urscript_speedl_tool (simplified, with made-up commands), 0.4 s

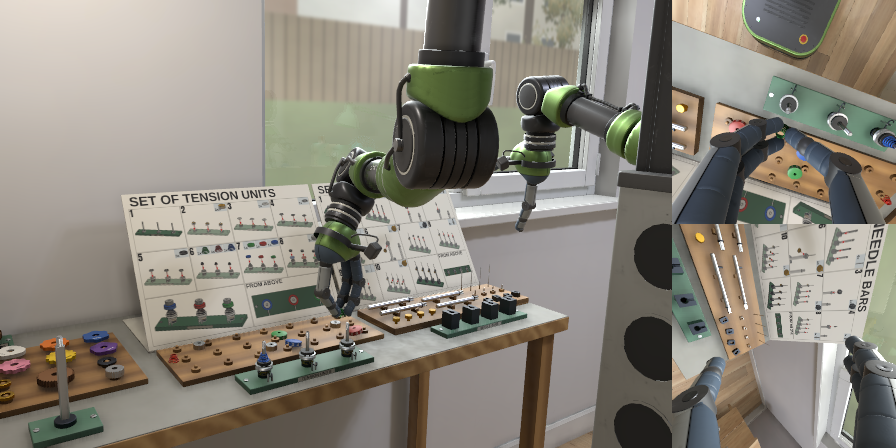R 358 167 1231, -28 72 64, -40 -69 60, 126, tips 0 -75 146, 12 74 147, -12 74 147. L 12 330 969, 5 100 5, -68 7 -73, 0, tips 0 10 146, 12 -9 147, -12 -6 147. Base. Camera 423, 0 19 98, 100 -2 0

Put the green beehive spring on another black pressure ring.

right: speedl(in_tool([0.000, 0.000, 0.000, 0.00, 0.00, 0.00]), a=5)
right: rq_move(0)
right: set_thumb([0.000, 0.000, 0.000])
right: set_index([0.000, 0.000, 0.000])
right: set_middle([0.000, 0.000, 0.000])
left: speedl(in_tool([0.027, 0.006, 0.004, 0.06, 0.02, 0.28]), a=5)
left: rq_move(255)
left: set_thumb([0.000, 0.000, 0.000])
left: set_index([0.000, 0.000, 0.000])
left: set_middle([0.000, 0.000, 0.000])
set_base([0.000, 0.000, 0.000])
